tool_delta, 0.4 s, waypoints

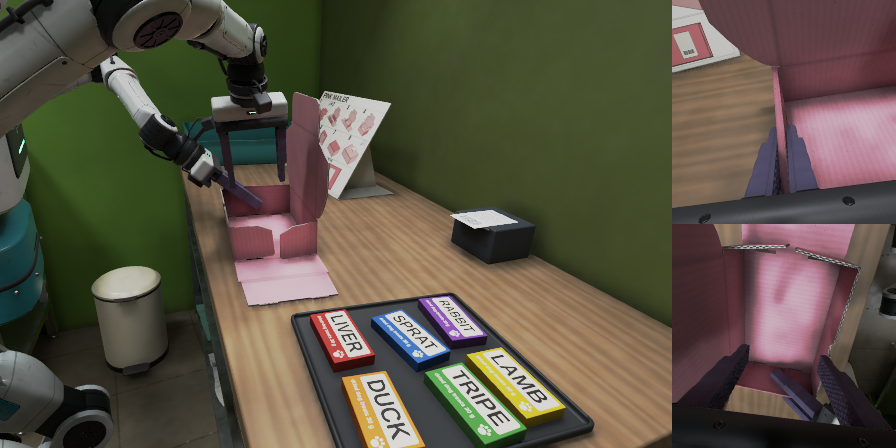R -149 222 798, 1 94 33, -95 11 -29, 88. L -179 320 928, 73 64 24, 31 0 -95, 8. Base. Camera 358, 2 37 93, 100 -5 0

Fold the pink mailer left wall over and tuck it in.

R432479536500485500454 L500500500500500500492 B500500500
